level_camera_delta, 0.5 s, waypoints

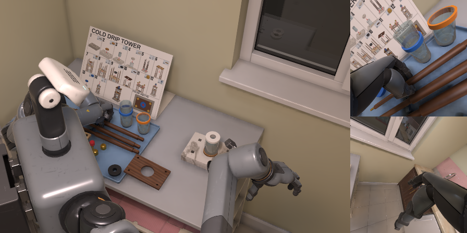R 285 1037 733, 0 100 0, 92 0 40, 96, tips 17 -13 122, 29 106 123, 6 107 125, -18 107 121. L -254 1505 1403, -7 100 -4, -44 -7 -90, 22, tips 17 -28 124, 25 -66 124, 6 -66 124, -14 -67 121. Base. Camera 2315, 2 72 69, 100 -3 0

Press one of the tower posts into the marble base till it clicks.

R500500500 L500500500500500500479t502479493i499512497m500508498r501509500 B500500500
